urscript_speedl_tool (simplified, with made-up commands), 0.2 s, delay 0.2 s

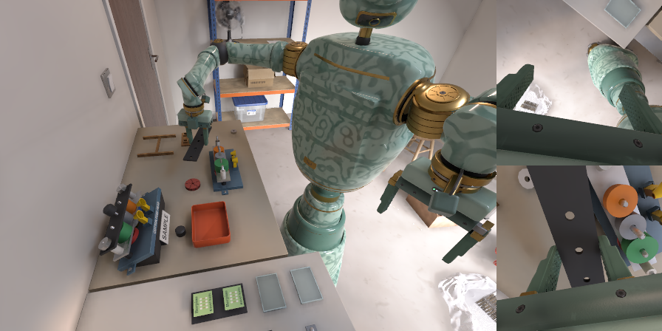R -179 500 754, 0 100 1, 99 0 -11, 48. L 303 351 258, 0 100 0, -54 0 84, 110. Base. Camera 1528, 1 63 77, 100 -2 0

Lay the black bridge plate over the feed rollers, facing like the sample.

right: speedl(in_tool([-0.042, 0.046, -0.014, -0.03, 0.02, -0.64]), a=5)
right: rq_move(168)
left: speedl(in_tool([0.000, 0.000, 0.000, 0.00, 0.00, 0.00]), a=5)
left: rq_move(0)
set_base([0.000, 0.000, 0.00])
